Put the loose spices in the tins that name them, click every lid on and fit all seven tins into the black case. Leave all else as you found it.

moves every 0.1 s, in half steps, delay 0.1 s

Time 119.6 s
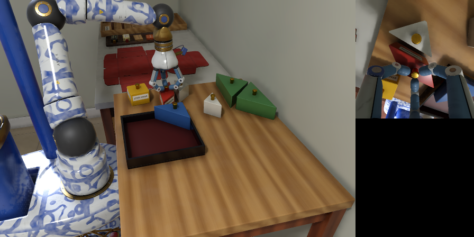C534 R487618467499600500521500402020t500482633i515508632m484509632e410546444

Rt500504500i496498500m504498500
Rt500504500i496498500m504498500
R500500500t500504500i501500500m499500500
Rt500500499i499499499m501499499
Rt500504496i492495494m508495494
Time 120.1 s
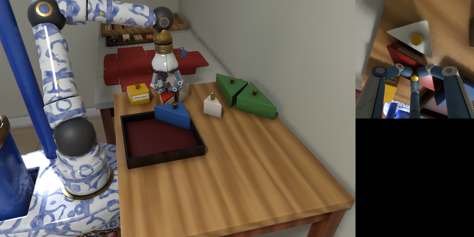C534 R487620468500600500521500402011t500487633i512507633m488507633e410546445

Rt500509493i485491488m515491489
Rt500513491i481490484m519490485
Rm517491486
hold
Ri482491485e512476468
Re529456436
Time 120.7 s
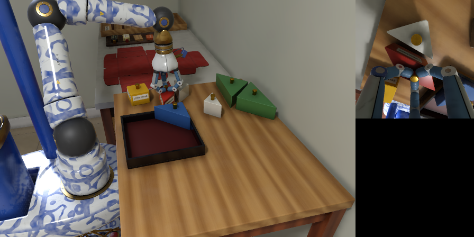C534 R487620467500600500521500402008t500488631i510505632m489506632e410546445

Re539454424
Re543460425
Re547466428
Re548474432
R502500498e546480442
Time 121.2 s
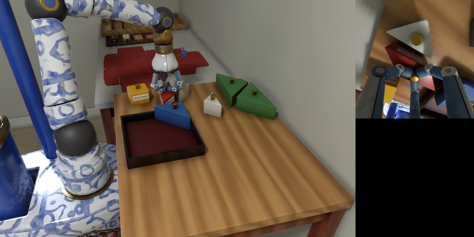C534 R487620467500600500522500402008t500488631i510505632m489506632e420535427

Re542486451
R500500500500502500500e534492462
Re526496470
Re520496480
R498486498500498500500
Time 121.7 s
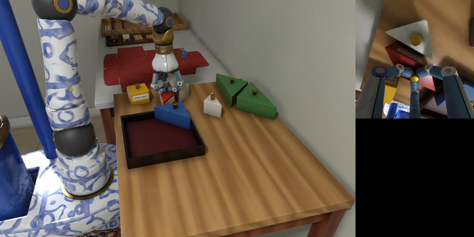C534 R487620468500600500521500402008t500488631i510505632m489506632e430532415

R497466493500494500500
R495448485502480500500
R490436478500458500500
R487432471500440500500
R486438469498430502500
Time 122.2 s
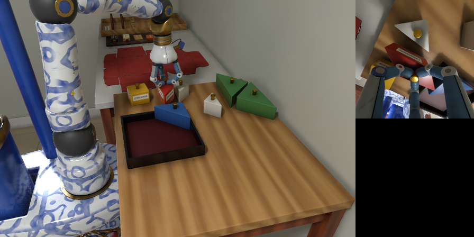C534 R486610465501600500537500407008t500488631i510505632m489506632e433531405

R485444462498426502500
R484450458498426500500
R481462449500426500500
R476476444498426502500
R473490440498426502500
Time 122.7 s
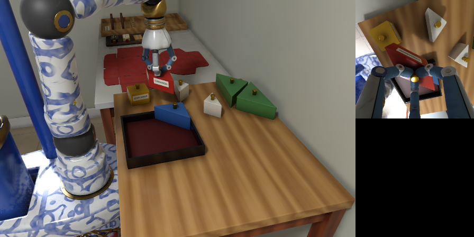C534 R482595454501600501587500450008t500488631i510505632m489506632e437532386

R474502438498426502500
R474516436498430502500e531538412
R474528434498436502500e533546413
R479536443498454502500e522542429
R481538460500478502500e507528453
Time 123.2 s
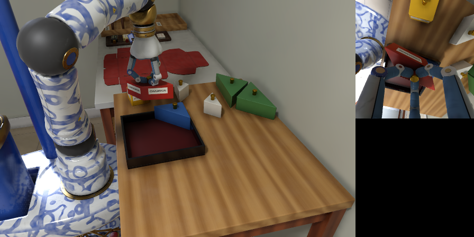C534 R475597437501600500599499513008t500488631i510505632m489506632e444541362

R488530477e499514473
Re500504492
R500502498498500500500
hold
hold
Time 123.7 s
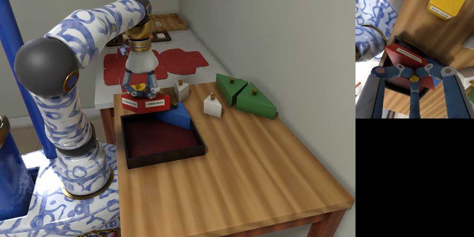C534 R473603431500600500597500523008t500488631i510505632m489506632e445545355

hold
R496502499500502502500
R494506497500504502500
R494514497500504502500
R498520500i482492485m518491485
R502522502
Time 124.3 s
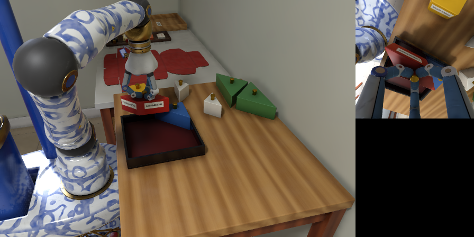C534 R472605431499600500598501521008t500488631i510505632m489506632e445545355

R504522503
R502522500
R500520500e506502499
R500520502e506504499
R500522502e504502501
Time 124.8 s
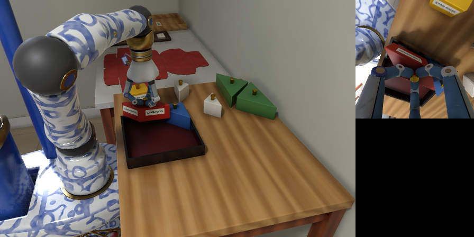C534 R472611431499600499598501521008t500488631i510505632m489506632e445545355

R500522500e502500502
R500522500e502498502
R500522500e502498502
R500520500e502500502
hold
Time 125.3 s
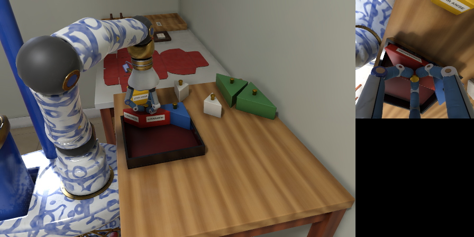C534 R472617431499600499598501521008t500488631i510505632m489506632e446545356

R500508500
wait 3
R502504500t500506496i490496494m510495494
R502500500t500500501i499500500m501500500
Rt500499500i501500500m499500500
R500498500t500498500i501501500m499501500
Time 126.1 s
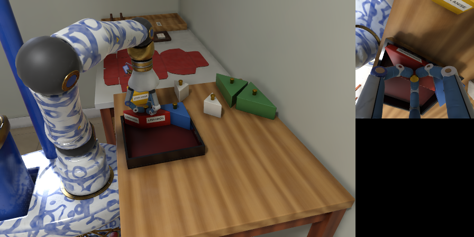C534 R472618431499600500598501521009t500487632i510505632m489506632e446545356

R500496500i502501500m498501500
R500490500t500498500i502502500m498502500
R500474500t500491500i509506500m492505500
R502462502t500488500i510507500m490506500e502500500
R507466514t500491500i507505500m493504500
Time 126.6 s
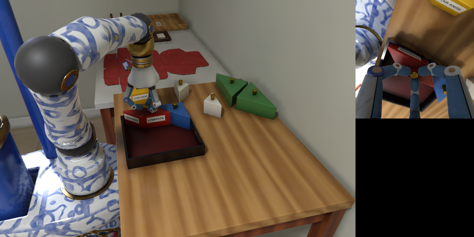C534 R472614431499600500598501521022t500480632i516509632m484510632e445545356

R517478530t500498501i503502501m497501501
R532488555
R548494577500500498500i500499500e512460592
R555498592t500501500m501500500e508460614
R557500595e498464626
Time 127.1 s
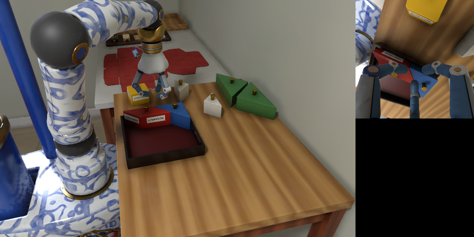C534 R480609445499600499598502521033t500476633i521512633m479512633e447539369

R549500583e485472617
R540498567503500496500e488484593
R535496558e522502555
R541498563503500496500e571520532
R548504577
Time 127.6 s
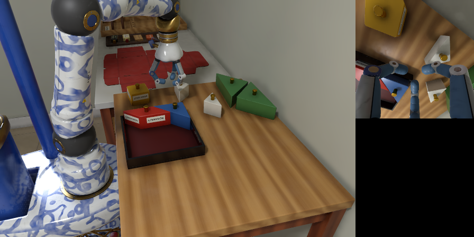C534 R492609465499600500598501521032t500476633i521512632m479512633e448533396

R545512574
R532518555
R517516530
hold
hold
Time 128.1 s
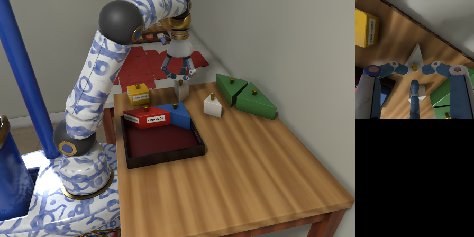C534 R500612479500600500598500521032t500476633i521512632m479512633e468541405

hold
R500500500500500500500
R500502500t500502500i498499500m502498500
R498512500t500505500i496498500m504497500e509504496
R498522498m504497500e518510491
R498528500t500504500i496498500m505498500e518510493
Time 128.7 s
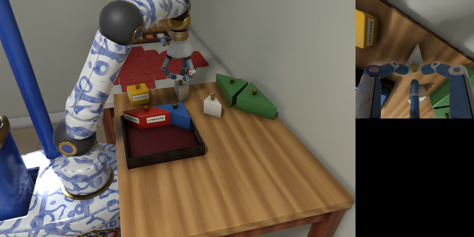C534 R500613479500600500598500521028t500478633i520511632m481511633e469542404

R498530500t500503500i496498500m505498500
R500522500t500503500i496498500m505498500
R500512500t500504500i496498500m505497500
Rt500504500i496498500m504497500
Rt500504500i496498500m505497500
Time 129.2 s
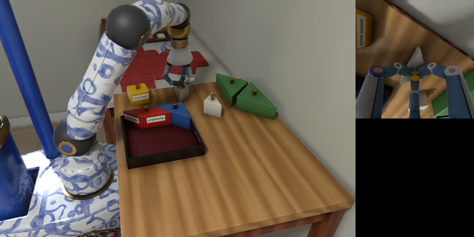C534 R500620479500600500598500521015t500484633i514508632m488507633e472544404

Rt500505500i498499500m500500499
Rt500500499m502499499
Rt500505496i492495494m508495494
Rt500510492i485491488m516491487
Rt500514490i481489484m519489483
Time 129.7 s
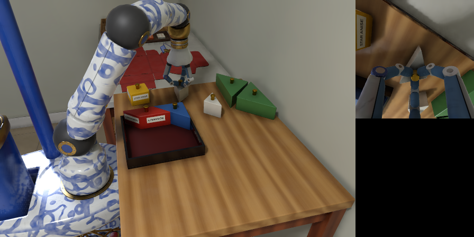C534 R499620479500600500598500521010t500487633i512507633m490506633e472544404

Ri482490485m518490484
R500496498
R498482491
R495464483500504500500
R489450463500520500500t500512491
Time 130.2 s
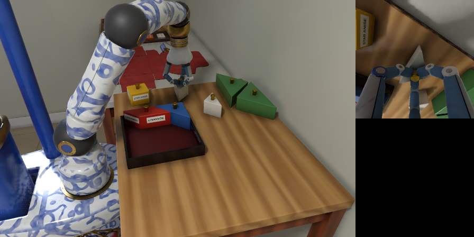C534 R499617478500600500598500521007t500488632i511506632m491505632e471543403

R482444446500536500500
R478448435500550500500
R480456437500558502500
R483464444500556502500
R483472450500550502500e427484496
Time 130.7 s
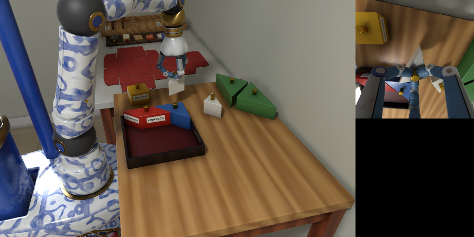C534 R495604463500600501598500481007t500488632i511506632m491505632e450534397

R483480450498548502500e477498461
R484478438500554502500e500506427
R477476430500562502500e500510416
R475478428500564502500e493514419
R478484426500564502500e484516426
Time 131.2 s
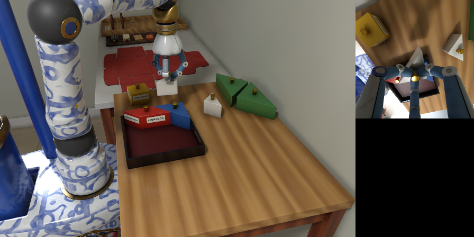C534 R490598447501600500576500435007t500488632i511506632m491505632e441533384

R478492426500564502500e477516432
R476500424500560502500e470518437
R475512420500550502500e466522434
R476522424498538502500e467524439
R484530446498520502500
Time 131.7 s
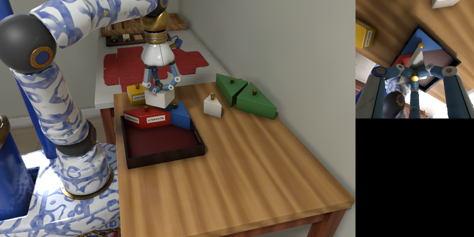C534 R484598427501600501532500405007t500488632i511506632m491505632e434538364

R491532474
R498520491
hold
hold
R495502503
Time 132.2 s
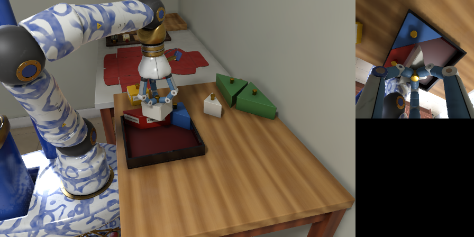C534 R482603421500600500527500404007t500488632i511506632m491505632e431541358

R491508504498500502500
R491514502
R496520501
R500522502
R501522504e506500503
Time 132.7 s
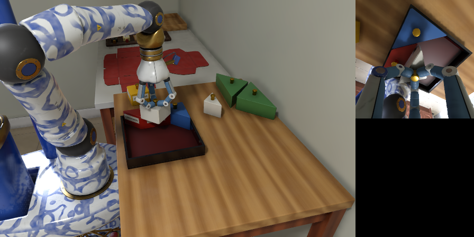C534 R481607422500600499527499404007t500488632i511506632m491505632e431541359

R501522504e506500501
R502520502e504500501
R500520502e502500502
R500522500e502500502
R500522500e502500502
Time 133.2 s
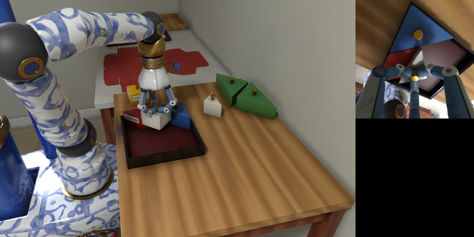C534 R481613423499600499527499404007t500488632i511506632m491505632e432540360

R500522500e502498502
R500522500e502498502
R500520498e502498502
R500512500e502500500
Ri482491485m518491485
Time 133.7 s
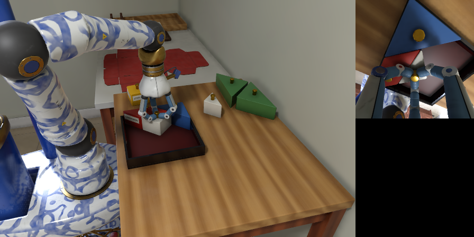C534 R481618423500600499527499404008t500488632i511506632m491505632e432540361

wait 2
R500506498t500506496i490495493m510495493
R500502498t500499500i499500500m501500500
R500500500i501500500m499500500
R500498500t500498500i501501500m499501500
R500496500t500498500i502501500m498501500
R500490500t500497500i502501500m498502500
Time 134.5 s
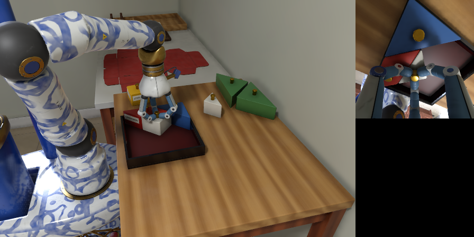C534 R481618423499600499527499404011t500486632i513507632m489506632e432540360

R500474500t500491500i508505500m491506500
R500462502i510506500m491506500
R495466513i507505500e503498505
R488478530500502500500t500498501i502502501e507494514
R478488559500504500500e509484536
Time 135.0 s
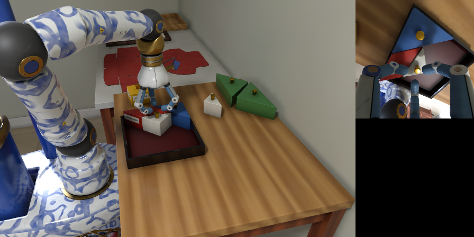C534 R480611425500600499527499404032t500477632i522513632m480512632e431540360

R467494583500506500500e510476555
R462496601502508500500i499499500e509474569
R459498604502510500500e505474576
R459500606502510500500e503478580
R459502606504510501500e498482583
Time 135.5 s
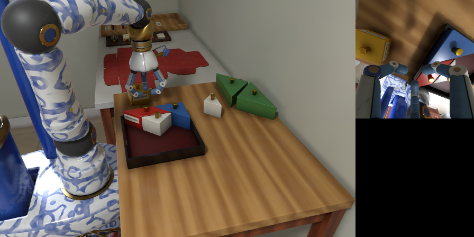C534 R471609448500600498520498402032t500476633i521512633m479512632e433534376

R460504602504508501500e494486582
R463506593502508500500e493490578
R472512570
R483516544
R494510519
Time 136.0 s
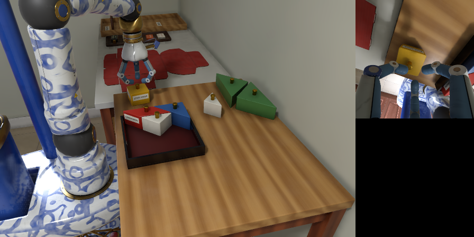C534 R461611471500600499514499401032t500476633i521512633m479512632e432531397

hold
R500500500
hold
Rt500503500i497499500m502499501
R498510502t500505500i496497500m504498501
R497522506i496497500m504497500
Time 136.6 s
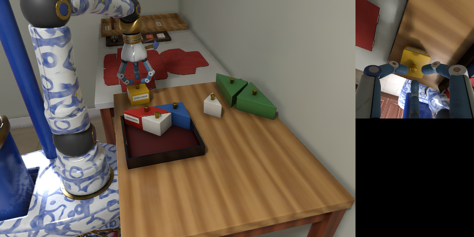C534 R461612472500600500514500401031t500477633i520512633m479512632e431531400

R497530504t500504500i496497500m505497500
R500530502t500504500i495498500m505497500
R500520500i495498500m505497500
R500510500t500504500i495498500m505497500
Rt500504500i495497500m505497500
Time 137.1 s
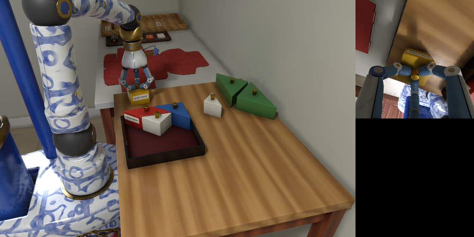C534 R460619473500600499514499401016t500484633i514508633m486508633e431531402

Rt500505500i495497500m505497500
R500500500t500502499i500500499m500500499
Rt500505496i492495494m508496494
Rt500510492i485491487m515492487
Rt500513489i481489482m520489482
